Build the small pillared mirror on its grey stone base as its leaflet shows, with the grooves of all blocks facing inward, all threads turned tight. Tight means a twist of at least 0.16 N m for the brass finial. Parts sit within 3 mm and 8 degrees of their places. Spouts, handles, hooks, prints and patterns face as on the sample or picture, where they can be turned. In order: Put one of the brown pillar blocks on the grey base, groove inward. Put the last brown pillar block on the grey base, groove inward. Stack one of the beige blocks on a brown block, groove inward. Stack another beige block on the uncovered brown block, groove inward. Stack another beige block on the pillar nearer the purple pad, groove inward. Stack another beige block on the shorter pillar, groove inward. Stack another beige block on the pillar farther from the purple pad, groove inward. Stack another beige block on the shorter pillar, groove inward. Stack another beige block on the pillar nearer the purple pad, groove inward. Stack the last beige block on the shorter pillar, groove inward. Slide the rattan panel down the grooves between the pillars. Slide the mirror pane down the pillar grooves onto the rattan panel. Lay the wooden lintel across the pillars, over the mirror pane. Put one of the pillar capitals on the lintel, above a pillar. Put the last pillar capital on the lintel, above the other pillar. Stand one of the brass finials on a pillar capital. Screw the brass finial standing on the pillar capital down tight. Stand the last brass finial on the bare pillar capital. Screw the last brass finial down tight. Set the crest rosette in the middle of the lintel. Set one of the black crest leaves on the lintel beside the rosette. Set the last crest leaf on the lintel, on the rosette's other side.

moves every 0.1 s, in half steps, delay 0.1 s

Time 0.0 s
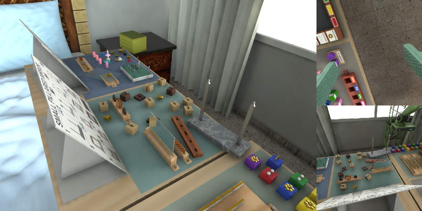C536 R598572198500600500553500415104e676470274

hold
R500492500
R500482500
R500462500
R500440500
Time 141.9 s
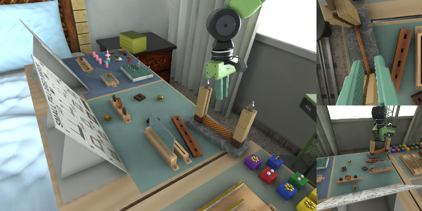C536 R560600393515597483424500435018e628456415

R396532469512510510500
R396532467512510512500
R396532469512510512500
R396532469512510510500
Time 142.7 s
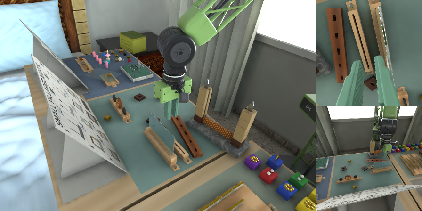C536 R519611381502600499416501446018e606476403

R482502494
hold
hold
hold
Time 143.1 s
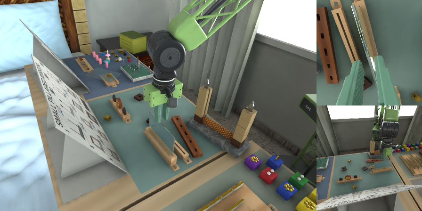C536 R513613379501600500415500447018e602479401

R500508500
R500518500
R500530500
R500538500
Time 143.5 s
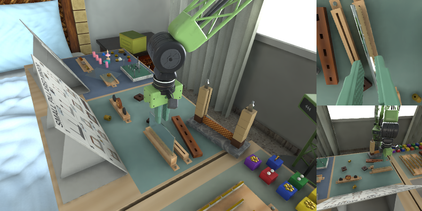C536 R513615379500600500415500447018e601481401

R500536500
R500528500
R502520500
R500516500
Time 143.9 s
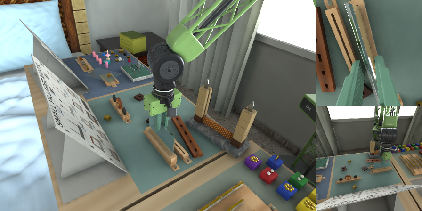C536 R513622379500600500415500447018e598484400

hold
hold
hold
R500500500500500500482
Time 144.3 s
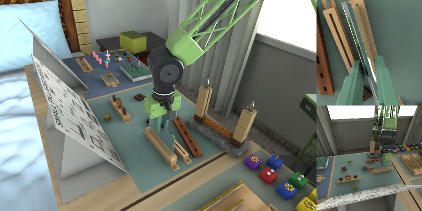C536 R513624379500600500415500447018e598484400

hold
hold
hold
hold
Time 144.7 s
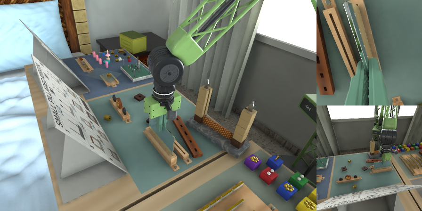C536 R513624379500600500415500447003e598484400

hold
hold
hold
R500488500
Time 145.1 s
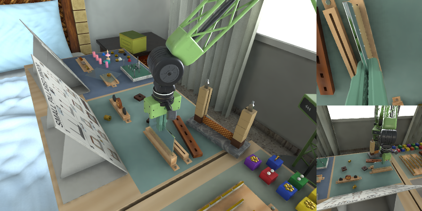C536 R513624379500600500415500447003e598484400

R500472500
R500448500
R506432502
R528424510500496502500
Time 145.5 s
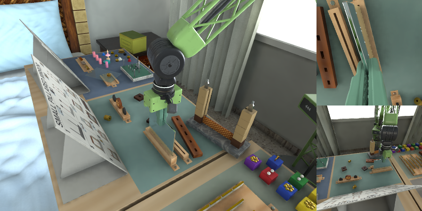C536 R513616379500600500416500446003e600481401

R550424517500494500500
R568428525500494500500
R578438529500492498500
R584440531500492498500
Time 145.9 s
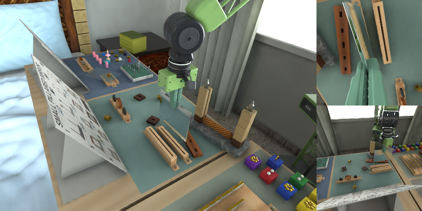C536 R525600384499600500418499443003e613469405

R586442531500492498500
R586442531500492498500
R586444531500492500500
R588450533502492500500
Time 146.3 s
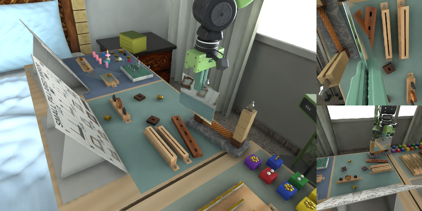C536 R546586391499600499422499437003e636452412

R590454535502492498500
R586464533500492498500
R580474529500494498500
R560486521
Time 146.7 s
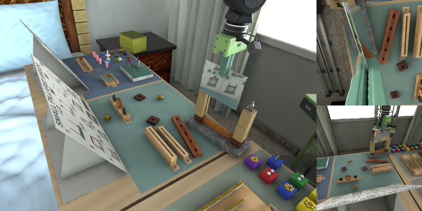C536 R566577398500600500426500433003e655442417

R536496514
R516502506
hold
hold
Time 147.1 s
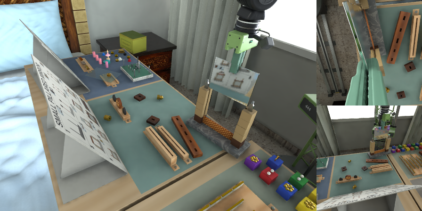C536 R571577400500600500426500433003e658441418

hold
hold
R500504500500498500500
R500508500
R498510500
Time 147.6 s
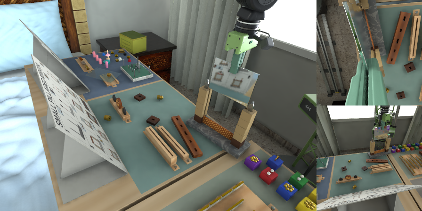C536 R571578400500600500427500432003e658441418

R500510500
R500510500
R500510500
hold
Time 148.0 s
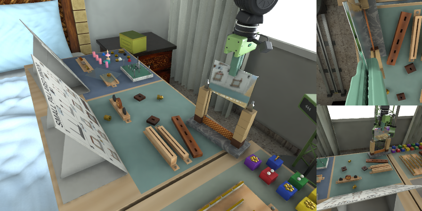C536 R570580400500600500427500432003e656441417

R500502500
hold
hold
R500512500
R500524500
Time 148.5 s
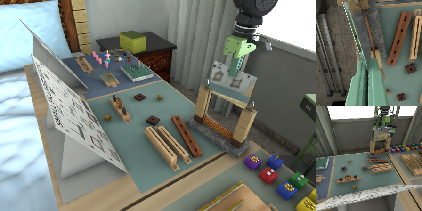C536 R570581400500600500427500432003e655442417

R500540500
R500550500
R498558500
R500558500
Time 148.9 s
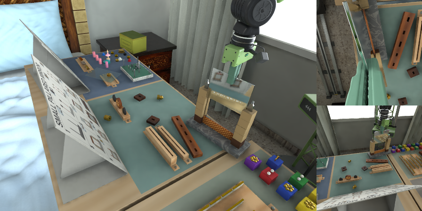C536 R571589400500600500427500432003e651444416

R500556500498500502500
R500556500
R500554500
R500550500
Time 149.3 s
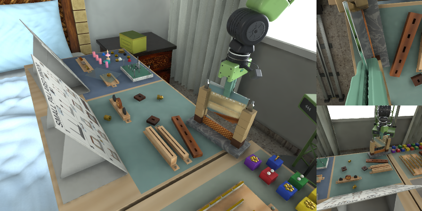C536 R570603400500600499426499432003e640450414

R500536500
R500522500
hold
hold
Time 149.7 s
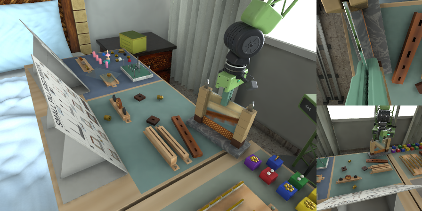C536 R570610400500600499426499432003e636452413

hold
R500500500500500500512
hold
hold
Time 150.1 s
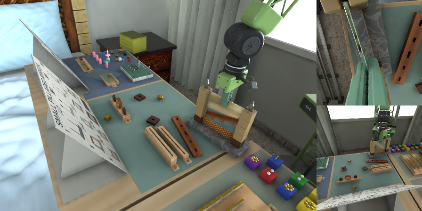C536 R570610400500600499426499432011e636452413

hold
hold
hold
R500488500500500500532
